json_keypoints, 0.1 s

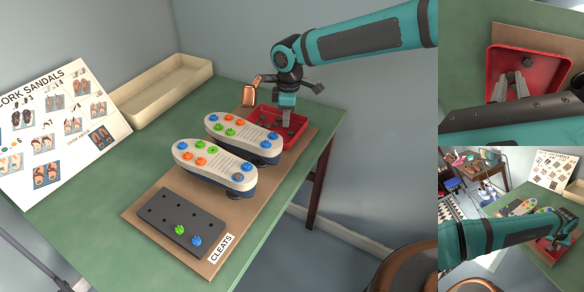R 709 6 40, 0 0 -100, -56 83 0, 19. Camera 280 603 610, 59 -44 -67, -67 -74 -10
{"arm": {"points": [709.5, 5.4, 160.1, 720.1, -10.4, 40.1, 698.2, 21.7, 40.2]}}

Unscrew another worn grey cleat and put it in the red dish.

{"arm": {"points": [709.6, 5.1, 153.9, 724.2, -16.8, 33.8, 693.8, 27.6, 34.0]}}
